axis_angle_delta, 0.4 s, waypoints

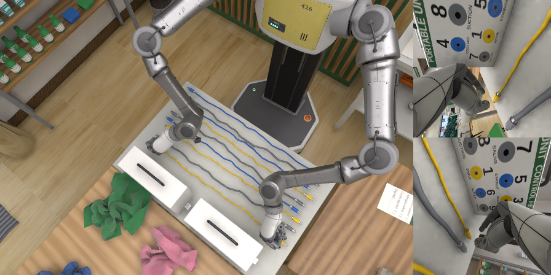R 668 -283 47, -5 -71 -71, 100 -7 0, 9, tips 16 33 134, 17 68 136, 7 47 81, -11 43 72. L 721 354 48, 5 71 -70, -100 8 0, 9, tips 16 -33 134, 17 -68 136, 7 -47 80, -11 -43 71. Base. Camera 852 227 1252, -25 -26 -93, -56 83 -8

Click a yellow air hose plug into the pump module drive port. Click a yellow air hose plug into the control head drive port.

right position: 0.0 0.1 -0.4; rotation: -0.95 -0.01 -0.30 2.6; gripper: 0.9; thumb: 0.0 0.0 0.0; index: -0.1 0.1 -0.1; middle: 0.0 0.0 0.0; ring: 0.0 0.0 0.0
left position: -0.2 0.0 -0.4; rotation: 0.99 -0.14 0.00 2.5; gripper: 0.9; thumb: 0.0 0.0 0.0; index: 0.0 0.0 -0.1; middle: 0.0 0.0 -0.1; ring: 0.0 0.0 0.0
base: 0.0 0.0 0.0
